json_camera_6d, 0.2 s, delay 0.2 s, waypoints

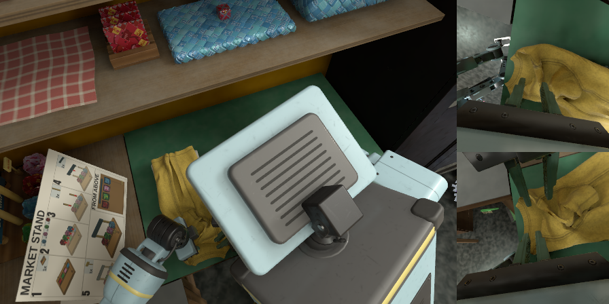R -28 287 902, -50 60 63, -35 -80 49, 12. L -111 287 894, 22 41 88, -44 -76 47, 31. Base. Camera 980, -4 -52 -86
{"right": {"position": [-0.028, 0.287, 0.902], "rotation": [-0.793, -0.021, -0.609, -0.351, -0.801, 0.486], "gripper": 0.012}, "left": {"position": [-0.111, 0.287, 0.894], "rotation": [-0.869, 0.494, -0.011, -0.440, -0.764, 0.471], "gripper": 0.031}, "base": [0.000, 0.000, 0.000]}

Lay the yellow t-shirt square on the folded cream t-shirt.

{"right": {"position": [-0.023, 0.273, 0.894], "rotation": [-0.879, 0.108, -0.465, -0.354, -0.802, 0.482], "gripper": 0.012}, "left": {"position": [-0.127, 0.295, 0.879], "rotation": [-0.901, 0.431, -0.056, -0.401, -0.777, 0.485], "gripper": 0.031}, "base": [0.000, 0.000, 0.000]}
